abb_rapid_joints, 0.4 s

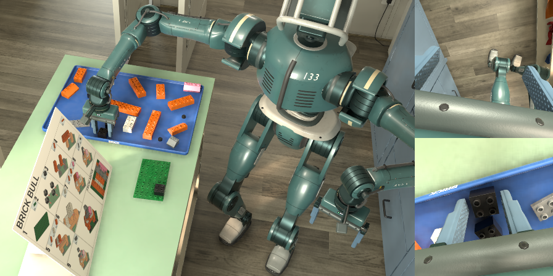R joints 82 77 -99 85 -91 73 -14, 421 -509 27, -1 -1 -100, 37 -93 1, 43. L joints 108 64 -97 103 100 -97 39, 441 329 220, 0 0 -100, 0 -100 0, 110. Torso joints 366. Base. Camera 1268 391 1335, -59 -34 -74, -56 82 8
T_ROB_R: MoveAbsJ [81.9,77.1,-99.4,85.0,-91.0,73.3,-13.6], vmax, fine, tool0;
T_ROB_R: g_MoveTo 43.5;
T_ROB_L: MoveAbsJ [108.4,64.1,-97.3,102.6,99.9,-97.3,38.7], vmax, fine, tool0;
T_ROB_L: g_MoveTo 110.0;
Set_torso [365.8];
Set_base [0.0,0.0,0.0];

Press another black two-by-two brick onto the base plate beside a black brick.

T_ROB_R: MoveAbsJ [81.8,77.1,-99.4,84.9,-91.0,73.2,-13.6], vmax, fine, tool0;
T_ROB_R: g_MoveTo 1.2;
